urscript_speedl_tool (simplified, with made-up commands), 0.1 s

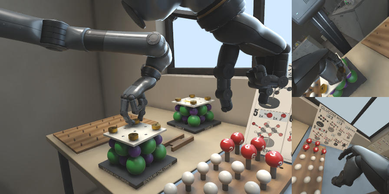R 162 85 333, 0 100 0, 97 0 22, 40, tips 17 8 124, 27 84 125, 6 44 75, -13 40 67. L -48 201 641, 0 100 -1, 81 0 58, 20, tips 19 -29 123, 25 -66 125, 6 -66 124, -14 -43 57. Base. Camera 329, -2 20 98, 100 8 0

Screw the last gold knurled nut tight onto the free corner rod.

right: speedl(in_tool([0.000, 0.000, 0.000, 0.00, 0.00, 0.00]), a=5)
right: rq_move(150)
right: set_thumb([0.000, 0.000, 0.000])
right: set_index([0.000, 0.000, 0.000])
right: set_middle([0.000, 0.000, 0.000])
right: set_ring([0.000, 0.000, 0.000])
left: speedl(in_tool([0.000, 0.000, 0.000, 0.00, 0.00, 0.00]), a=5)
left: rq_move(193)
left: set_thumb([0.000, 0.018, 0.001])
left: set_index([0.000, 0.000, 0.000])
left: set_middle([0.000, -0.015, 0.001])
left: set_ring([0.000, 0.000, 0.000])
set_base([0.000, 0.000, 0.00])
